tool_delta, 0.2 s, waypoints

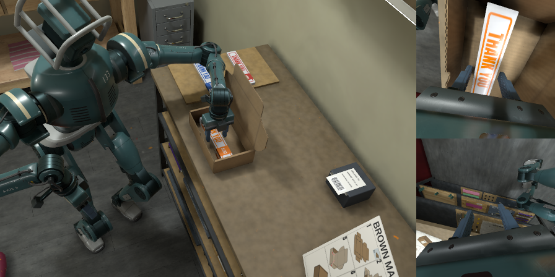R -311 1069 609, 25 97 0, -71 18 68, 55. L 86 1178 998, 0 100 1, 92 0 38, 58. Base. Camera 2039, 4 77 64, 100 -5 0

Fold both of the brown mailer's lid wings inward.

R501500500501500500500 L500500500500499500505 B500500500
